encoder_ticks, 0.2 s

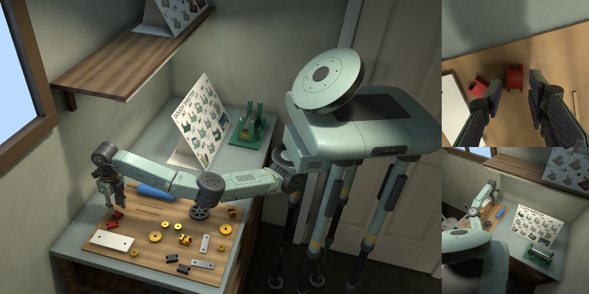R joints -30 104 83 52 83 104 16, 877 34 63, 0 0 -100, -63 -77 1, 33. Torso joints 586. Base. Camera 653 1026 1082, -13 -78 -61, -99 14 3
1709,3234,2994,2637,2987,3233,2225,33,586,0,0,2048

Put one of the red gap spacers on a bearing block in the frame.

1697,3216,3000,2663,2992,3215,2214,33,586,0,0,2048
